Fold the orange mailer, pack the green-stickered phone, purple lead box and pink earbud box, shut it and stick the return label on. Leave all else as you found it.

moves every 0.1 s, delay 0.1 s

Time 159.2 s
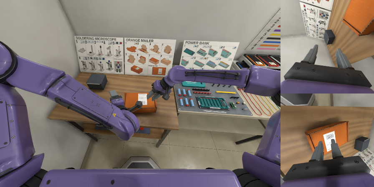C551 R517622340450586501414450500029e606549285 L461605326458538582500591458060e420531293 E500552

R562458508
R559460508500499500516
R546469506
R530480504
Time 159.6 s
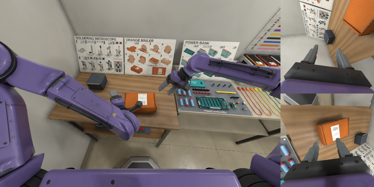C551 R536609342449586501414449500060e614549275 L461605326458538582500591458060e420531293 E500552

R515490502
hold
hold
hold
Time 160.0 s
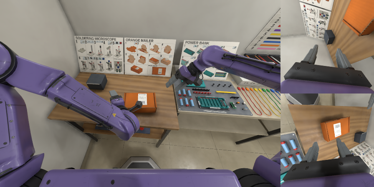C551 R541605343450586500414450500060e615549273 L461605326458538582500591458060e420531293 E500552

hold
hold
hold
hold
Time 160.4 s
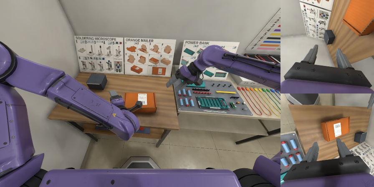C551 R541605343450586500414450500060e615549273 L461605326458538582500591458060e420531293 E500552

hold
hold
hold
hold
